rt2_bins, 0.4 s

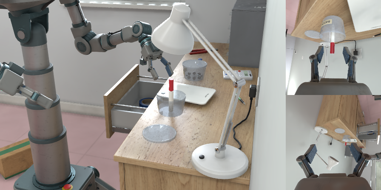R 317 -426 458, 57 48 -67, -76 62 -20, 96. L 495 114 355, 56 -50 -66, 67 74 1, 59. Camera 833 -1141 848, -29 86 -41, 95 31 -2

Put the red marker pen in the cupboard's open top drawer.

0 128 128 128 128 128 128 0 138 118 117 128 128 128 113
